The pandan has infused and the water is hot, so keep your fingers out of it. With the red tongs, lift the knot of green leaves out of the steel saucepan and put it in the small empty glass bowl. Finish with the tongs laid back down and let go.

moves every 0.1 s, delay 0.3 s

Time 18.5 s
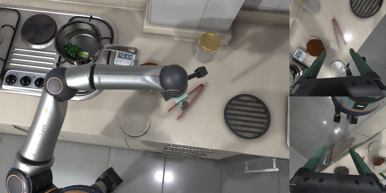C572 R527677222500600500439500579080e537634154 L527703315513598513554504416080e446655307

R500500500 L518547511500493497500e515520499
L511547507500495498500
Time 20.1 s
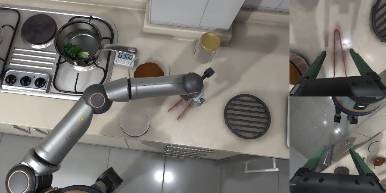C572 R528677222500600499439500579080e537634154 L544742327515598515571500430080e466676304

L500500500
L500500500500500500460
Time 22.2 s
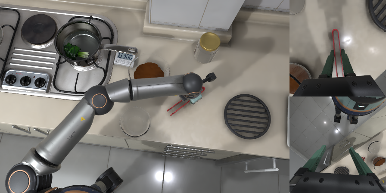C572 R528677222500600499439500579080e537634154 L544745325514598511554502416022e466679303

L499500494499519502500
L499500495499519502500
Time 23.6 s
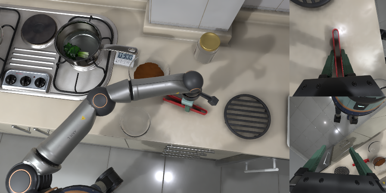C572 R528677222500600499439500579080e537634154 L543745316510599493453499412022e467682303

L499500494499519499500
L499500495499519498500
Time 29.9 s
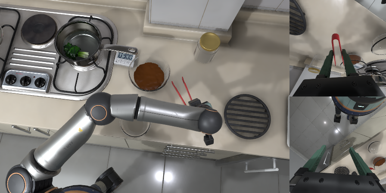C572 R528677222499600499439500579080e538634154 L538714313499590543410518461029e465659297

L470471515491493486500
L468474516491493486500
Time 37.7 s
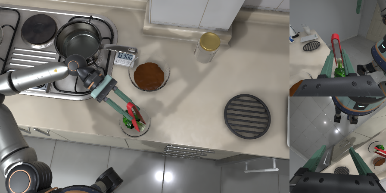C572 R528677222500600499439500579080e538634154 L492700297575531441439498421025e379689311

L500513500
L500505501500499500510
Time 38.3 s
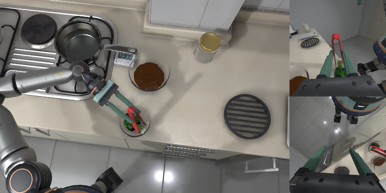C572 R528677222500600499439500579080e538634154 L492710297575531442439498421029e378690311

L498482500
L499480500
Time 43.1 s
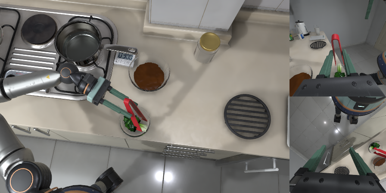C572 R528677222500600499439500579080e538634154 L491700300585522453454491412029e372690306

L525474495521501512500e539487523
L530480496524501514500e548478525
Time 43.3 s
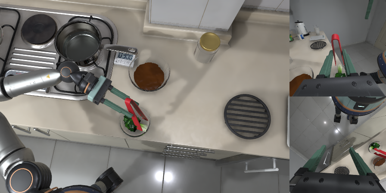C572 R528677222500600499439500579080e538634154 L492697300585526453453494412030e373689307

L531489497525502515500e553471521
L531500497524503515500e555470515
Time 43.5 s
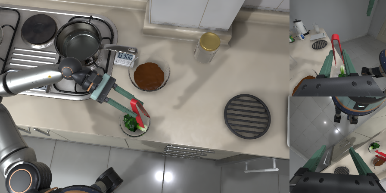C572 R528677222500600499439500579080e538634154 L497692299582538457452503412030e378688310

L531507498524504516500e555468508
L530511499523504516500
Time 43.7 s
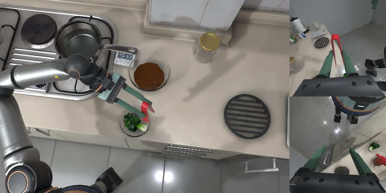C572 R528678222500600499439501579080e538634154 L505688299575558467450516415029e394680318

L529514500523505517500
L528517501522506517500
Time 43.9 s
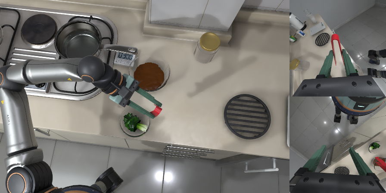C572 R528678222500600499439501579080e537634154 L510688298569568474446523419029e400677319

L527519503522507518500
L525520504521507518500
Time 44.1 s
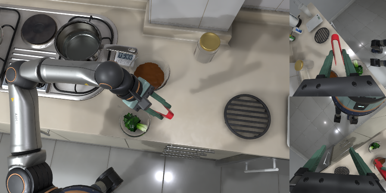C572 R528677222500600499439501579080e537634154 L517691298559580484440529425030e413670319

L524521506521507519500
L523523508520507519500
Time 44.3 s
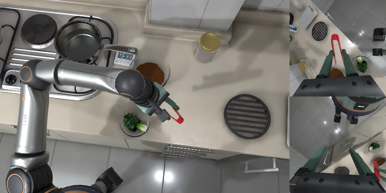C572 R528677222500600499439501579080e537634154 L523694299547588496433532434030e425664318

L521524509520508520500
L519527511519508521500
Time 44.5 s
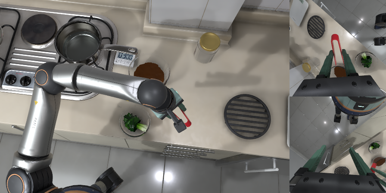C572 R528677222500600499439501579080e537634154 L528699300534594508425532443030e437660314

L517531513518508522500
L515538515516507521500
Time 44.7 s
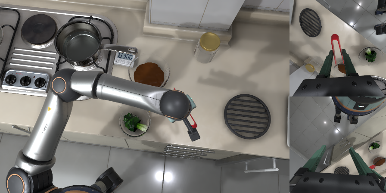C572 R528677222500600499439501579080e537634154 L533703301520596520417528451030e449658308

L512544515514506519500
L509549511510504514500
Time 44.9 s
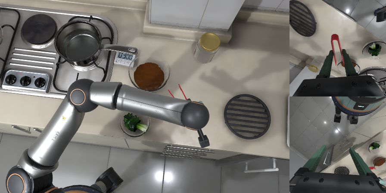C572 R528677222500600499439501579080e537634154 L536709304506594533411520460030e460659301

L505549507506503509500
L502542504503502504500
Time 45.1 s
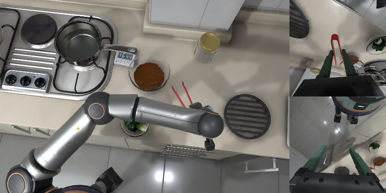C572 R528677222500600499439501579080e537634154 L540718307493590544406510466030e470663293

L501533503502501502500
L501522501
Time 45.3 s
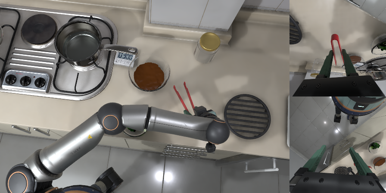C572 R528677222500600499439500579080e537634154 L541728309486586550405503469030e478669288

L501516500
L500511500
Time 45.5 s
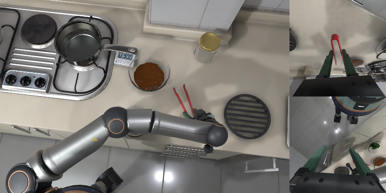C572 R528677222500600499439500579080e537634154 L541736310484584552405501470030e480675286

L500506500500500500519
L500502500
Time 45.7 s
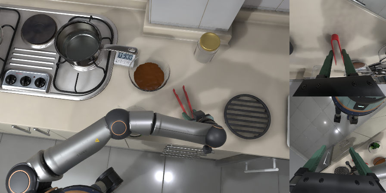C572 R528677222500600499439500579080e537634154 L542741310484584552405500470030e481678286

hold
hold
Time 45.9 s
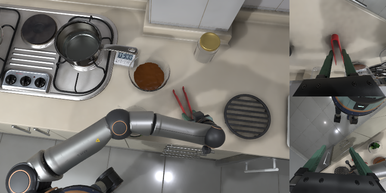C572 R528677222500600499439500579080e537634154 L542743310484584552405500470030e481679286

hold
hold
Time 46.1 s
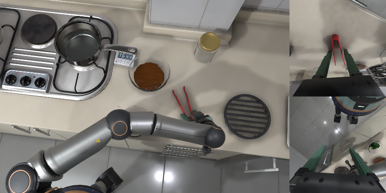C572 R528677222500600499439500579080e537634154 L542743310484584552405500470045e481680286

L500490498
L501479496
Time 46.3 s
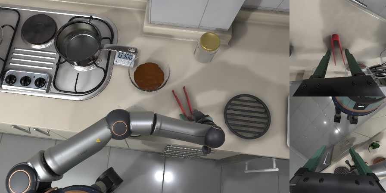C572 R528677222500600499439500579080e537634154 L542743310484584552405500470049e481680286

L503468492
L504461489
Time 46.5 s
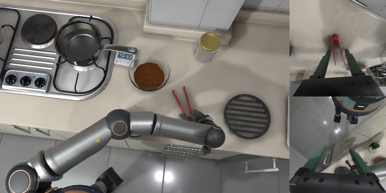C572 R528677222500600499439500579080e537634154 L542743310484584552405500470049e481680286

L504458487
L504460486
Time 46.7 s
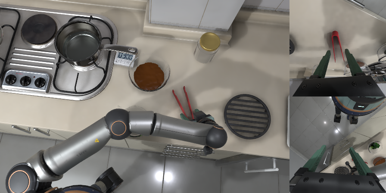C572 R528677222500600499439500579080e537634154 L542737309484584552405500470049e481677285

L504468488
L503478492
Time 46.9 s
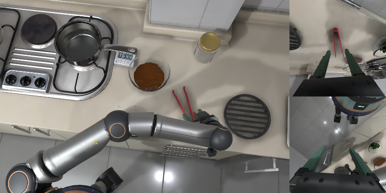C572 R528677222500600499439500579080e537634154 L543726305484584552405500470049e482672282

L501489496
L500497499
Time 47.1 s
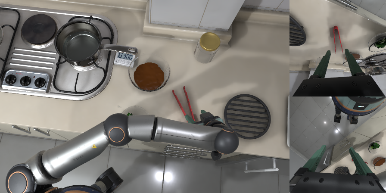C572 R528677222500600499439500579080e537634154 L544720303484584552405500470049e482670280

hold
hold
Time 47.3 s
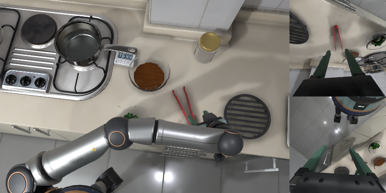C572 R528677222500600499439500579080e537634154 L544716302484584552405500470049e483668277

hold
hold
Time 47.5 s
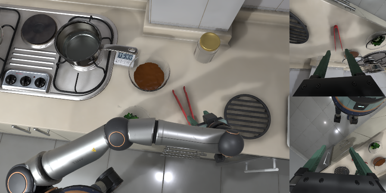C572 R528677222500600499439500579080e537634154 L544715301484584552405500470049e483668277

hold
hold
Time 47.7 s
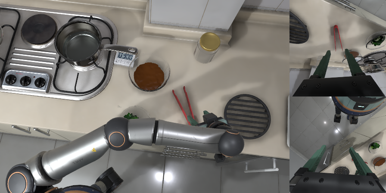C572 R528677222500600499439500579080e537634154 L544715302484584552405500470049e483668277

hold
hold
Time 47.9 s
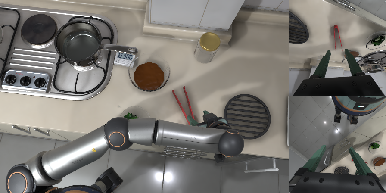C572 R528677222500600499439500579080e537634154 L544715302484584552405500470049e483668277

hold
hold
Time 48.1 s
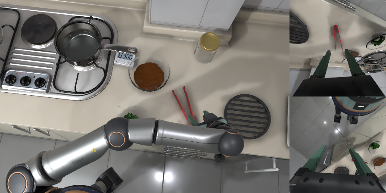C572 R528677222500600499439500579080e537634154 L544715302484584552405500470049e483668277

hold
hold
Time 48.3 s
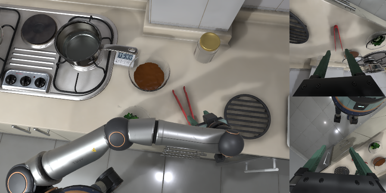C572 R528677222500600499439500579080e537634154 L544715302484584552405500470049e483668277

hold
hold
